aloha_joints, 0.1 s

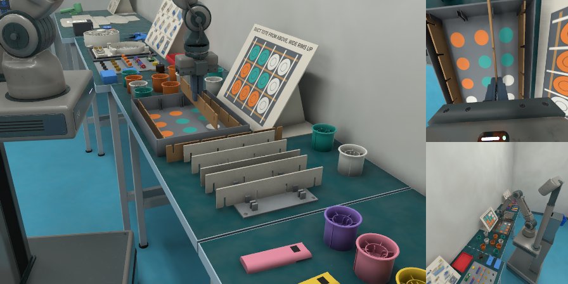R joints 9 30 11 120 -5 31 -101, 490 10 850, -1 5 -100, 96 26 0, 2. Torso joints 493. Base. Camera 423 -1113 1236, 9 90 -43, 99 -10 -1
[0.164, 0.528, 0.192, 2.087, -0.084, 0.548, -1.762, 0.02, 0.493, 0.000, 0.000, 0.000]

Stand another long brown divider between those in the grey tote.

[0.171, 0.548, 0.189, 2.084, -0.089, 0.530, -1.768, 0.00, 0.493, 0.000, 0.000, 0.000]
